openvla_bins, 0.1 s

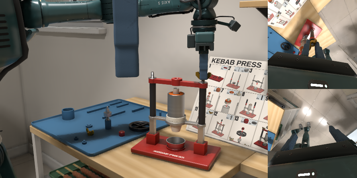R -8 -37 327, 2 97 24, 3 24 -97, 110. L 197 -41 847, 4 97 23, -18 23 -96, 19. Base. Camera 425, -2 -97 -24

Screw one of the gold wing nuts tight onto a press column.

128 128 128 128 128 128 255 128 128 128 128 128 128 23 128 128 128
